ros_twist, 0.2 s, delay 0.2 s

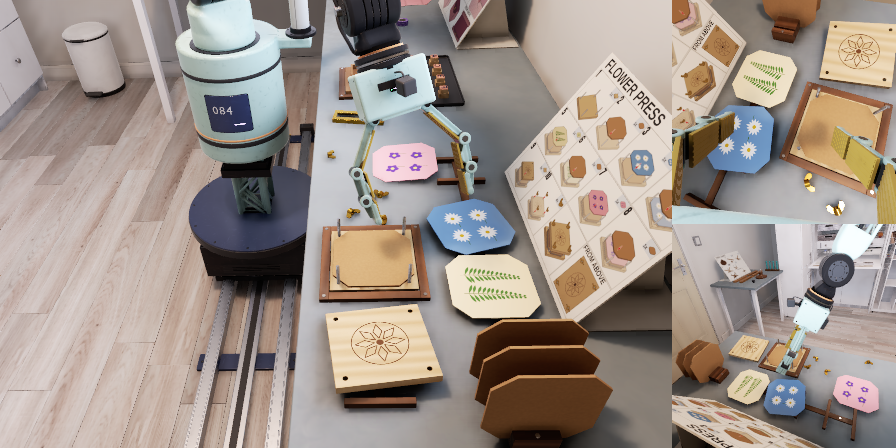R 757 475 98, 41 27 -87, 24 -95 -18, 152. Base. Camera 1473 363 674, -75 -4 -65, -2 100 -4

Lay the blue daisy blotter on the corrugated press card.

twist: {linear: {x: -0.029, y: 0.058, z: 0.002}, angular: {x: -0.11, y: -0.03, z: -0.02}}
gripper: {position: 0.152}
cmd_vel: {linear: {x: 0.000, y: 0.000}, angular: {z: 0.00}}
